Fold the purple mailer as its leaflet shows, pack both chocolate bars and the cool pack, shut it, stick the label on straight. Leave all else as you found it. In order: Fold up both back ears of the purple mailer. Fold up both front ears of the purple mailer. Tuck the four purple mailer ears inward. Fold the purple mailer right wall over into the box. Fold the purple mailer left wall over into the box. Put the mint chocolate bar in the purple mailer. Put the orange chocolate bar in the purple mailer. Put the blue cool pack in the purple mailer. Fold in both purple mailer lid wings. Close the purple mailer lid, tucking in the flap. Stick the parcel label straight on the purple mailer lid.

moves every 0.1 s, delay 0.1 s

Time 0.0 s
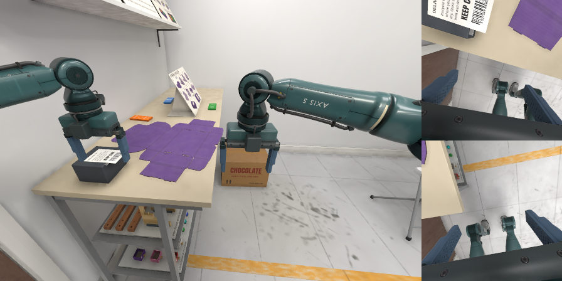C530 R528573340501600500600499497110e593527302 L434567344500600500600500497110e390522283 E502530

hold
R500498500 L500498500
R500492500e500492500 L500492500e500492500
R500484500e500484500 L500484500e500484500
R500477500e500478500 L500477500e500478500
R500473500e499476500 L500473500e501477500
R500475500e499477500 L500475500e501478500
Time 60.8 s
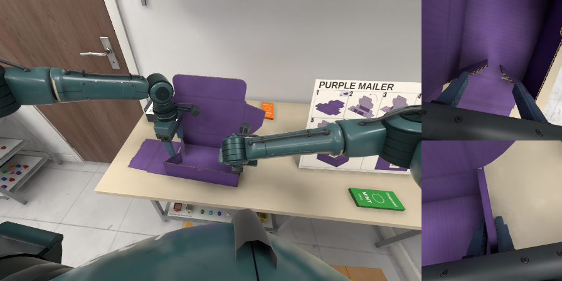C546 R531621343522584550597485483016e587546300 L476608350507600499480500402075e409533315 E511546

R505505502501501487500
R505506502501502486504
R505507502500502485504
R505508502500503486504
R505509502500503487504
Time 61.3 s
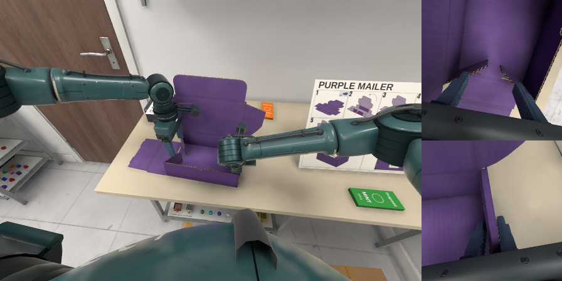C546 R532621344527582550596477485021e584546301 L476608350507600499480500402074e409533315 E511546

R504510502501503489504
R504510502501502491504
R504510502501502492504
hold
R503510502501502493507
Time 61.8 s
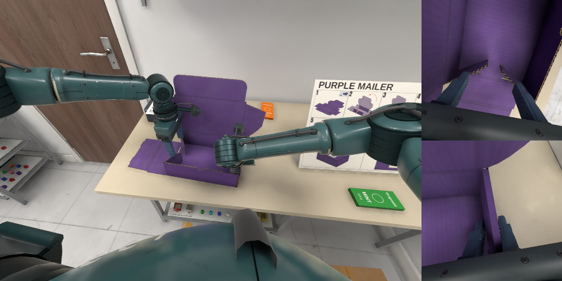C546 R532621344531581550595473484024e582546302 L476608350507600499480500402074e409534315 E511546

R502512502502502497500
R501514502502502503507
R500515502503502506500e505506498
R499516503503501508507
R499517503504500510500
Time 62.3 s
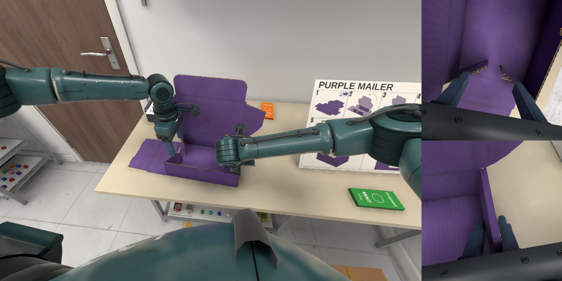C546 R532621344529582550596477482024e583546302 L476608351507600499480501402074e409534315 E511546

R499518503504499509507
R501518502503499506500
R502518502
hold
hold
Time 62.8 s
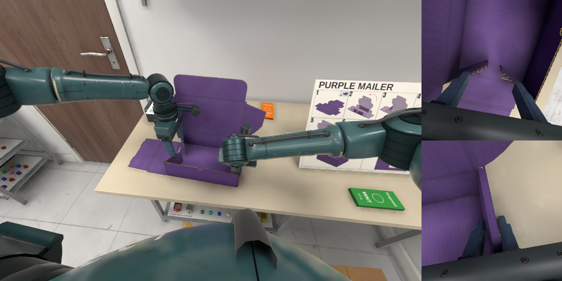C546 R530622344519584551597489480024e588547300 L476608351507600499480501402074e410534315 E511546

hold
R504512502503499499490
R504506502503499498510
R501500503503498498504
R500495503503498498492
R500494503503498499492
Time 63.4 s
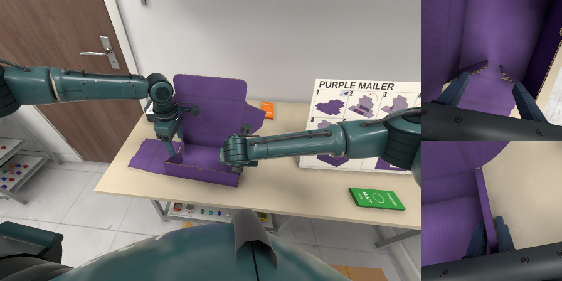C546 R531621343520584550597488481017e588547300 L476608350507600499480500402074e409533315 E511546

R500496503502499499492
R501499502502500498493
R501501502502500497494
R502501502501500497494
R502502502501501497494
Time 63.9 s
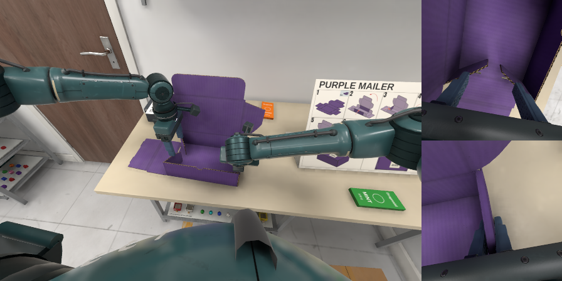C546 R531620343518584552598491482012e589546299 L476608350507600499480500402074e409533314 E511546

R502503502502501497500
R501504502502501498500
R501504502502501499500e498499501
R501504502502501500500
hold
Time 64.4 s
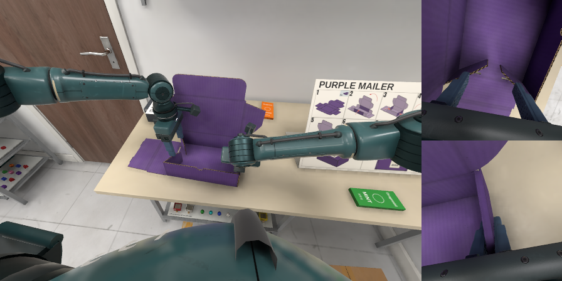C546 R531620343513584553598496482009e591547299 L476608350507600499480500402074e409533314 E511546

hold
R501501502
hold
R501502502501501497507
R501505502
R501508502
R501510502
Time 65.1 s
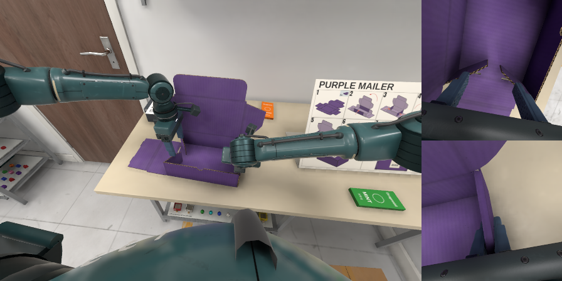C546 R531621344512584553598497482009e592547298 L476608350507600499480500402074e409533315 E511546

R501513502
R501514502501501497500
hold
hold
hold
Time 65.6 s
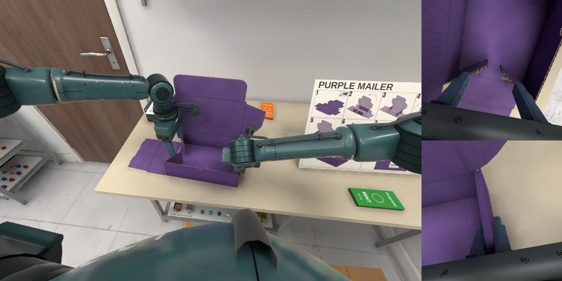C546 R531621344512584553598497482010e592547299 L476608351507600499480501402074e409534315 E511546

hold
hold
R501516502501501497507
R501518502
R501521502
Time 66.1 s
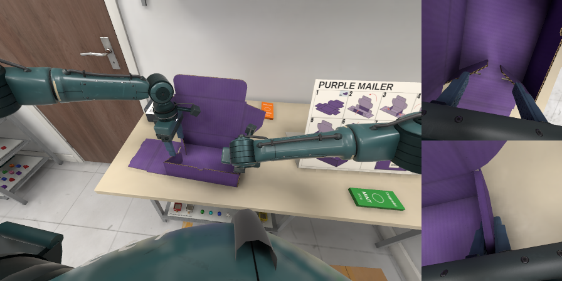C546 R531621344512584553598497482010e592548299 L476608351507600499480501402074e409534315 E511546

R501523502500501497507
hold
R501522502501501497507
hold
hold
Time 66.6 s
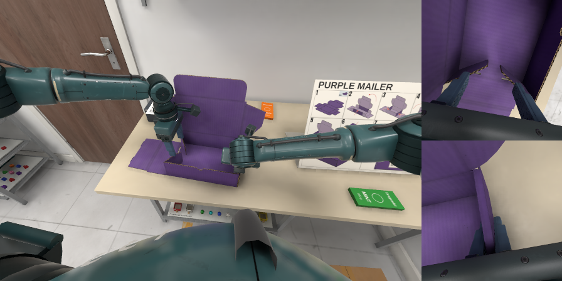C546 R531622344512584553598497482010e592548299 L476608351507600499480501402074e409534315 E511546

R501511502502501497490
R501502502502501497510
R501499502e494495503
R500498502502500497513e494494503
R500499502501500498500e495498502
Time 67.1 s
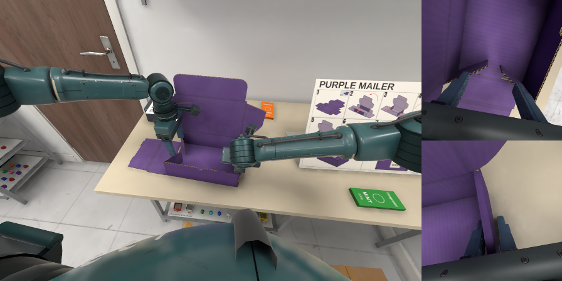C546 R531620344513584553598496481024e592547298 L476608350507600499480500402074e409533315 E511546

R500500502
R500500501495501499500
R499501500489501500500
R499501499486501501500
R499501498485501501500
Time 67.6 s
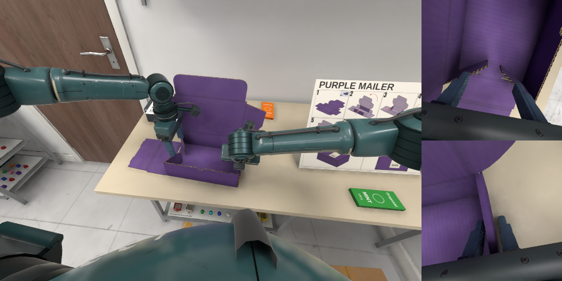C546 R531620344515588545598493481024e591546299 L476608350507600499480500402074e409533314 E511546

R499501498485501501500
R499501498486501501500
R500501499491501501500
R500501500
hold
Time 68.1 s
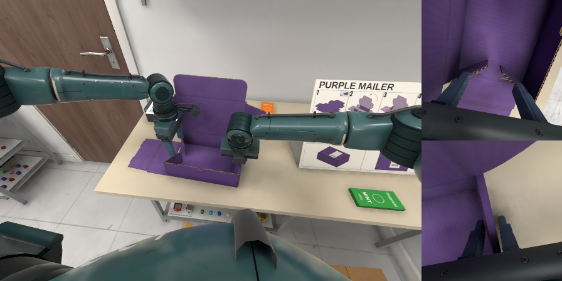C546 R531620342514596525598491481024e589546300 L476608350507600499480500402074e409533314 E511546

hold
R501501501500500500476
hold
hold
R500501501
hold
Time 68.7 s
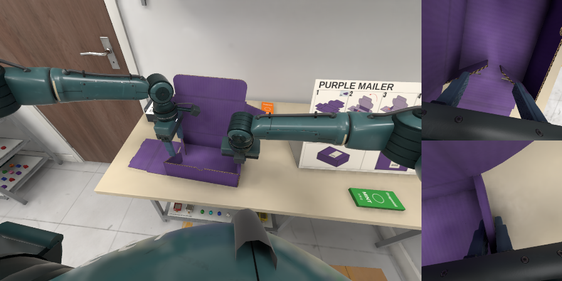C546 R531620343513596525598492481012e589546299 L476608350507600499480500402074e409533315 E511546

hold
hold
R501502501499500497497
R501502501500500498500
R501501501500501498500
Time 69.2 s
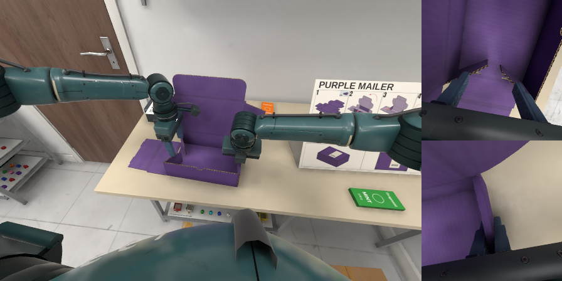C546 R531620343509596526598496482009e591546299 L476608350507600499480500402074e409533315 E511546

R500500501500501499500
Re497494502
R501500501
hold
hold
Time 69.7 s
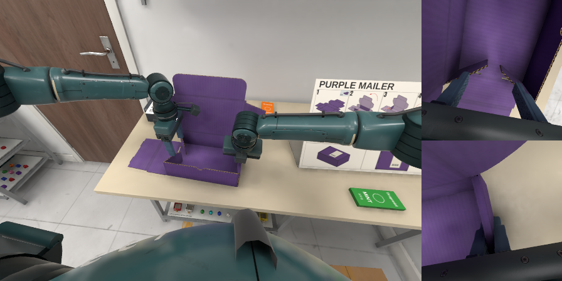C546 R531619343507596526598497481009e592545299 L476608350507600499480500402074e409533314 E511546

hold
hold
R501501501501500497503
R501501501502500497515
R501500501503500497500
R501501501504500498500
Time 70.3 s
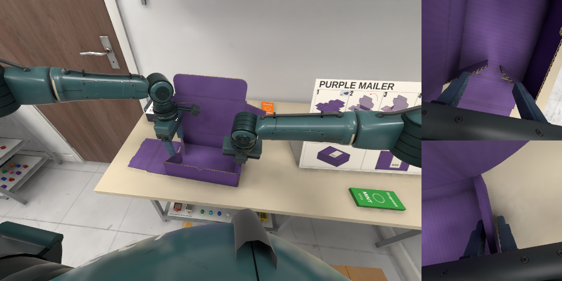C546 R531619343510595528598496481024e591544299 L476608350507600499480500402074e409533314 E511546

R501502502509500497500
R501502503514499495500
R501502504517499495500
R501503503516499496500
R500505502510499497500
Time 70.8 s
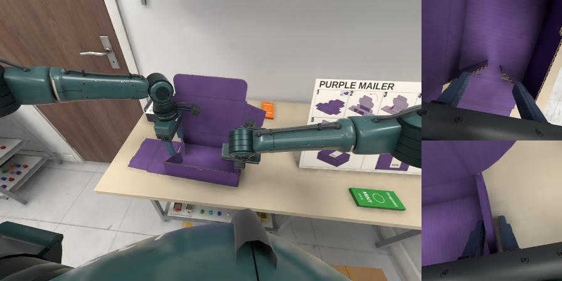C546 R531619344515586548598493481024e591545299 L476608350507600499480500402074e409533314 E511546

R500508501
R500510501
R500512500
hold
R501510501
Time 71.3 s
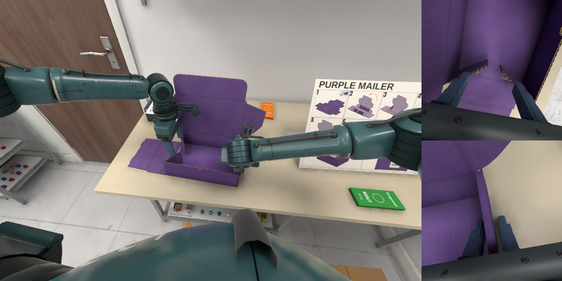C546 R531621344516583553598493482024e590546299 L476608350507600499480500402074e409533315 E511546

hold
hold
R502511501501501498500
R502513501501501497500
R503513501500501496500
R503513501500500495500
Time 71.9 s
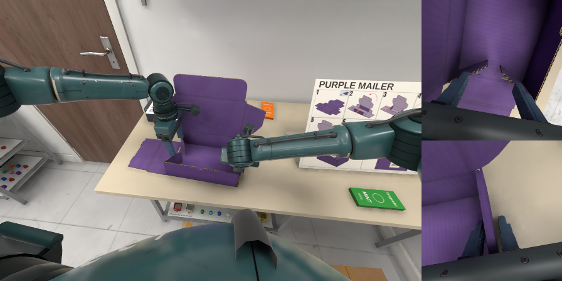C546 R531621344516583553598492482024e590547300 L476608350507600499480500402074e409533315 E511546

R503512501501500494500
R504512501501501494500
R504512501501501494500
R504512501501501494500
R504512501501501493500
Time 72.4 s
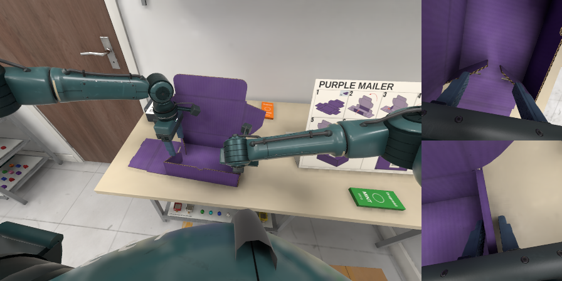C546 R532621344521583551598486482024e588546300 L476608350507600499480500402074e409533315 E511546

R504512501501501493500e489503503
R504512501501501493500e489502503
R504512500501501493500e489503503
hold
R504513500
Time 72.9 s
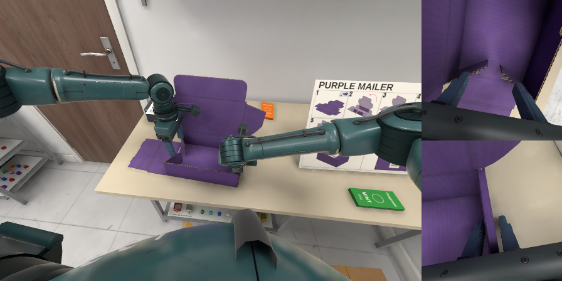C546 R533621344526582550596479484025e585545301 L476608350507600499480500402074e409534315 E511546

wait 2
R504513500501503497500 L497510499
R503513500502503498500 L495510500
R503513500502502499500 L492510500
R502513500502502499500 L491510500
R502513500502502499500 L490510500
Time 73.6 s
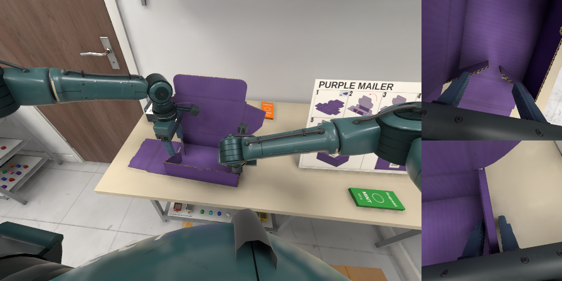C546 R532621344526583550597480483024e585545301 L476608351508600499480501402072e409534314 E511546

R501513500502502500500 L490510500
R501515500
R501516500
R502517501
R502518501
